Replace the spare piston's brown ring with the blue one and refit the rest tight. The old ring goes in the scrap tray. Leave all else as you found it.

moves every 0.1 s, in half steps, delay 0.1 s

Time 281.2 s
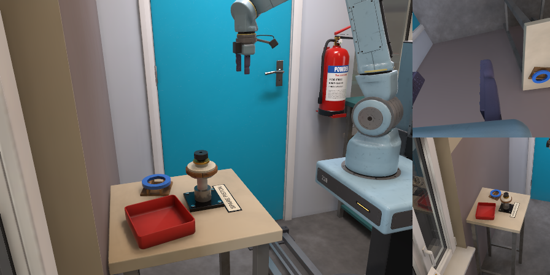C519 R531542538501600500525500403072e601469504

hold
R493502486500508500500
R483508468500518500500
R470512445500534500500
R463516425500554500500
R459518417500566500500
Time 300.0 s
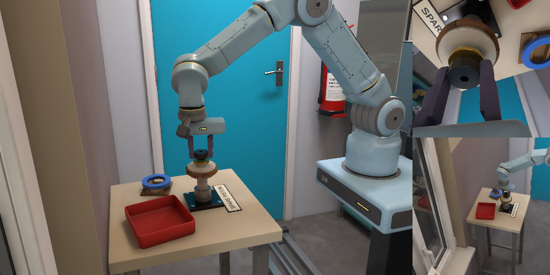C519 R487580447500600500401500485035e557492466

R510500485502382501500
R513500487502382501500
R516500490500382500500
R516500493500382500500
R517500498500384500500
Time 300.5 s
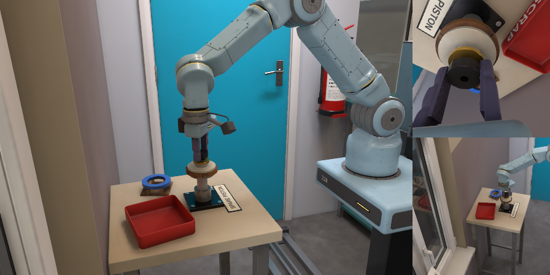C519 R490580444500600500470500404035e556492473

R517500501500388500500
R516500506500388500500
R514500509500388500500e495498540
R511500512499388502500e494500542
R510500513499390502500e497502539
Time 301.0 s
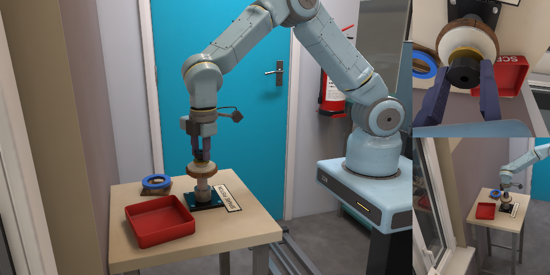C519 R495580445500600500570500429035e555491482

R506500515502394501500e495504537
R503500515502394501500e494506536
R500500516499394502500
R497500516499396502500
R493500515500398503500
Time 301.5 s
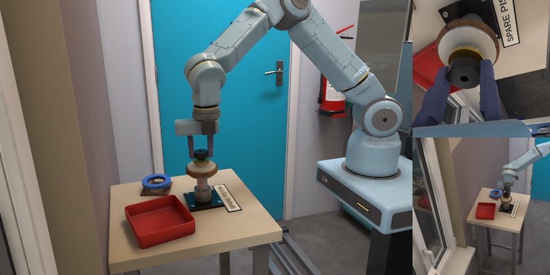C519 R496580449501600500598500522035e553492492

R491500514500398503500
R490500512499400502510
R492500509499432502508
R496500505499474502500
R500502500
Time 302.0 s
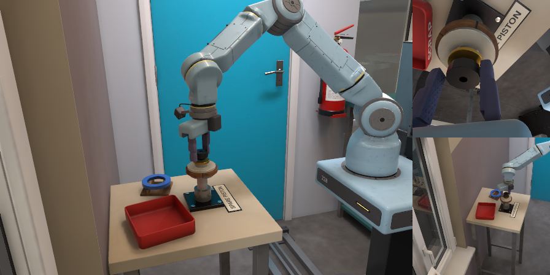C519 R494580452500600500553500585045e550496499

hold
hold
hold
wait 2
R505500497500542500500
R512498492500586500500
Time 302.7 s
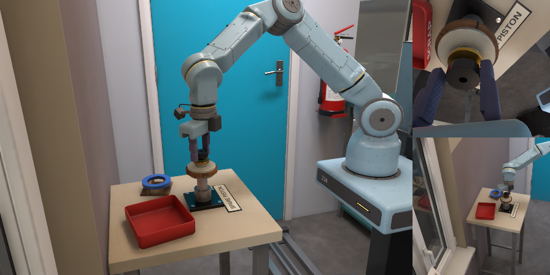C519 R494580452500600500553500585043e550496499

R513498485500602500500
R508500484500604500500e511486470
R506500484500604500500e509490471
R501500483500606500500
R498500480500606500500
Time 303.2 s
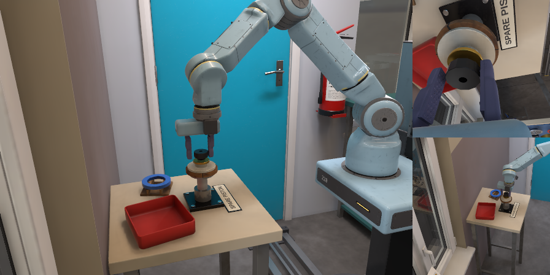C519 R496580448500600500599500510043e554492492

R494500482498608499500
R491498485498608499500
R487500487500610500500
R485500487501612498500
R484500492500612500500
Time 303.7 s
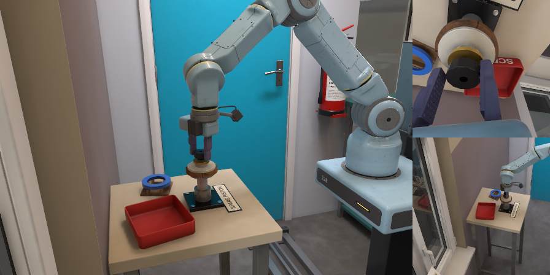C519 R495580444500600500561500420043e555491482

R481500498500610500500e498506475
R480500502498612499500
R481502505498616499500
R484500507500618500500
R485500511500618500500
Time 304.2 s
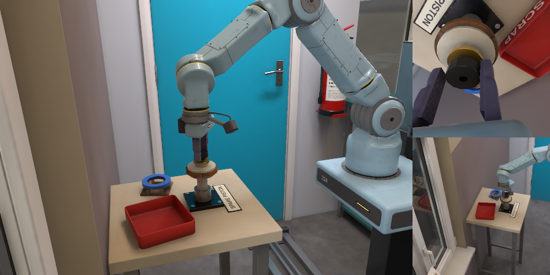C519 R490580444500600500458500409043e555492473

R486500517500616500500
R490500518500618500500
R498500519500618500500
R502500520498616499500
R505500519497618500500e512496482
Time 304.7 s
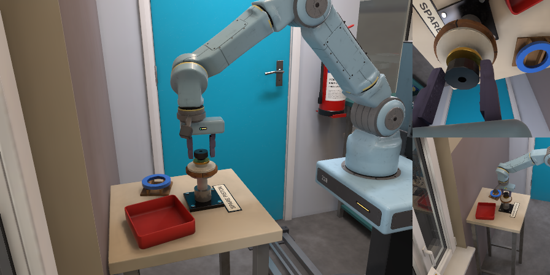C519 R487580448500600500400500498043e557492465

R508500519500618500500e514494480
R513498516500618500500e518494476
R515500513500616500484
R511500506500578500500
R506500499500530500500
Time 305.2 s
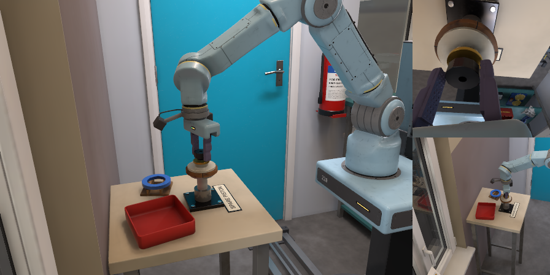C519 R490580452500600500454500589042e561491459

R501500498
hold
hold
hold
R500500500500500500490
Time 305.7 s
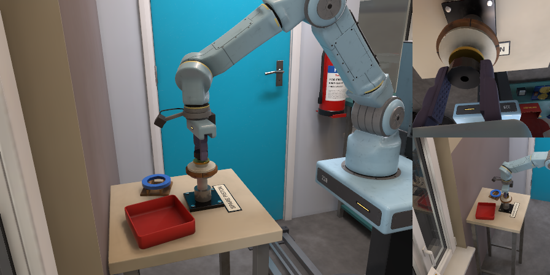C519 R490580452500600500466500594034e562491457

hold
hold
R494500498502450501500
R488500493502400501500
R489500488502384501500
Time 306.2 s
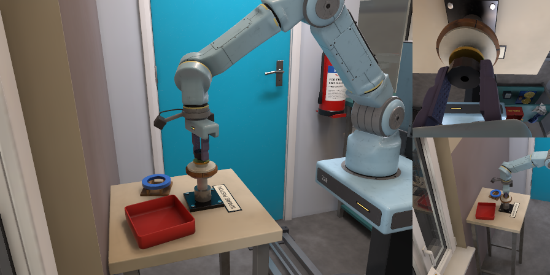C519 R489580451500600500444500583034e562491459

R490500487502382501500
R494500485502382501500
R498500483502382501500
R503500484502382501500
R506500484502380501500e490500531
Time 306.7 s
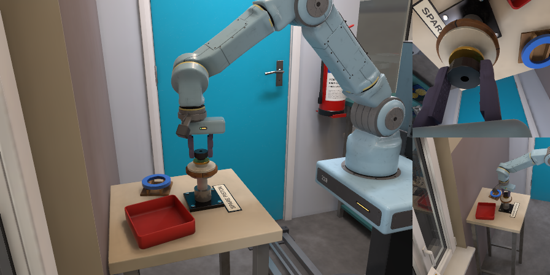C519 R487580447500600500401500485034e558492466

R509500486502382501500
R512500489500382500500
R515500491500384500500
R515500494502384501500
R517500498500384500500
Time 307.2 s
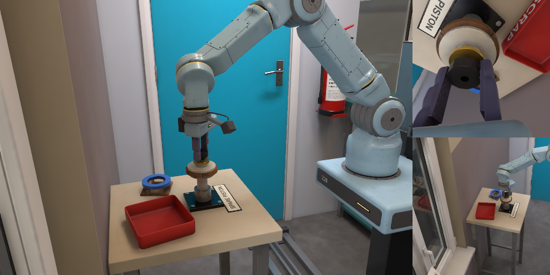C519 R490580444500600500470500405034e556492473

R517500501500386500500
R516500506502388501500
R514500509500388500500
R511500512500390500500e495500540
R510500513502392501500e494502542
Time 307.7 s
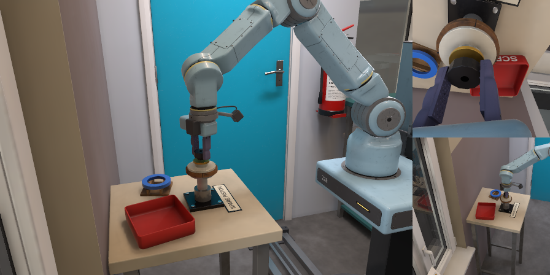C519 R495580445500600500570500428034e555491482

R506500515502394501500e495504537
R503500515500394500500
R500500516499394502500
R497500516499396502500
R494500516502396501500
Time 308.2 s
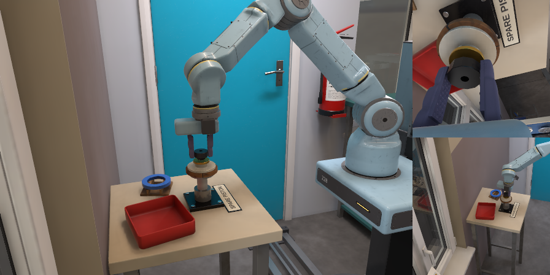C519 R496580449500600500598500521034e553492492

R491500514500396503500
R490500512499400502510
R494500508499432502509
R498502506499472502500
hold
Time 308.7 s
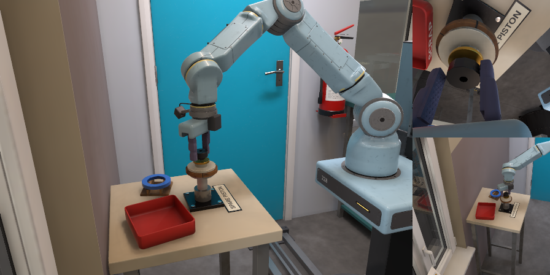C519 R494580452500600500553500585043e550495499

hold
hold
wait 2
R507498495500544500500
R512498489500588500500e512486479
R513500485500602500500
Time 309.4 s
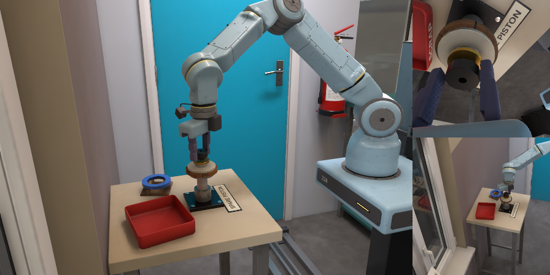C519 R495580452500600500564500577043e551495499

R507500485500602500500
R504500483500604500500
R501498480500606500500
R498500483498606499500
R496500483498608499500
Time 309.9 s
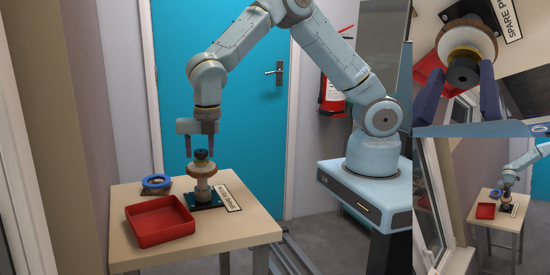C519 R496580447500600500600500490043e554491490

R491500485500606500500
R486500486501608498500e498502467
R483500489500612500500e497504469
R482502493500612500500
R484500494500612500500
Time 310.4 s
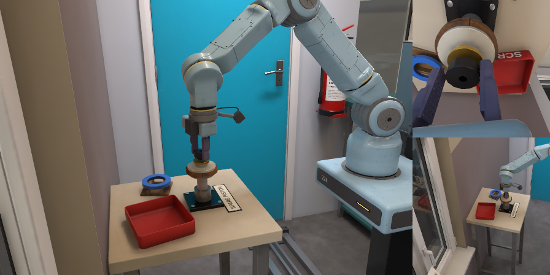C519 R493580444500600500542500409043e555491480

R482500500500614500500
R481500505498616499500
R482498509498618499500
R484500513500616500500
R487500515500616500500
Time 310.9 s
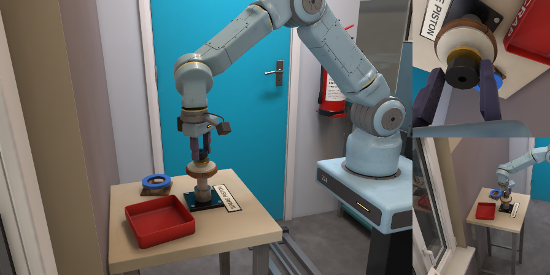C519 R489580444500600500439500421043e556492471

R490500518500618500500e505502481
R496500520500618500500
R501500521499618502500
R506500518499620502500
R509500518500618500500
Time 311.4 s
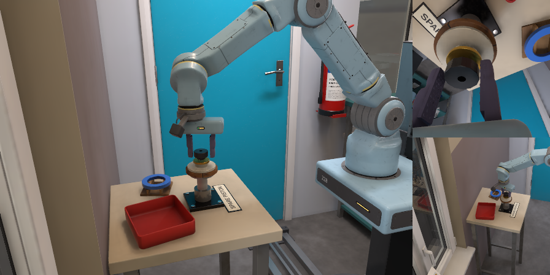C519 R487580449500600500402500521043e558492465

R513500516500618500500
R515500513499614502483
R512498505499576502500
R507500498500530500500
hold
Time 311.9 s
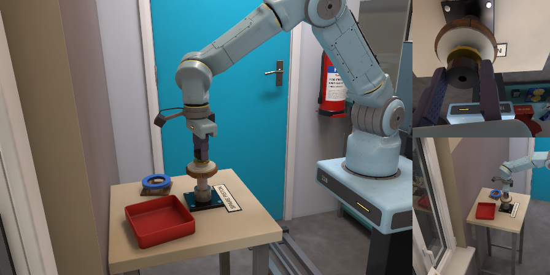C519 R490580452500600500464500593035e562491457

hold
R493500496500448500500e489500522
R486502491500398500490e481500536
R486502489500382500500e480502533
R489502485501382498500e481504529
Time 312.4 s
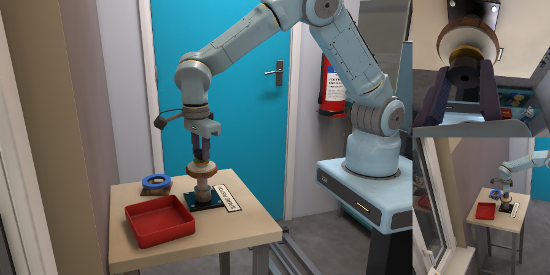C519 R489580451500600500435500576034e561491461

R493502484503382500500
R496502483502380501500
R501502483502380501500
R504502483502382501500
R507502485502384501500
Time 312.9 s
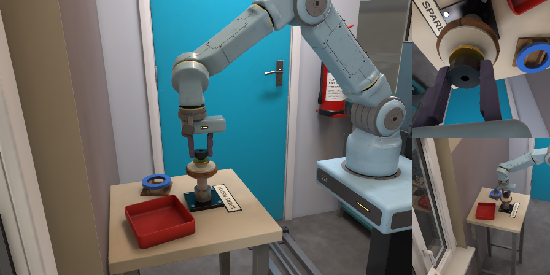C519 R488580447500600500403500474034e557492468

R510502488502382501500
R513502490502380501500
R515502494502380501500
R515502497500384500500e496498536
R516502500500386500500e495498537
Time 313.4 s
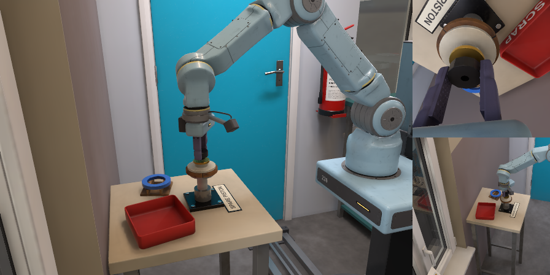C519 R491579444500600500481500402034e556491475

R515502504500386503500e498498534
R514502509499388502500
R511502512500390500500
R510502513502392501500
R506502515500392500500
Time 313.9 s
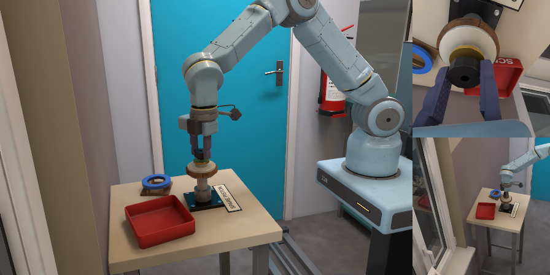C519 R495579445500600500577500436034e555491484

R503502515500392500500
R500502516499394502500
R497500516499396502500
R493498515502398501500e488512537
R491496514502398501500
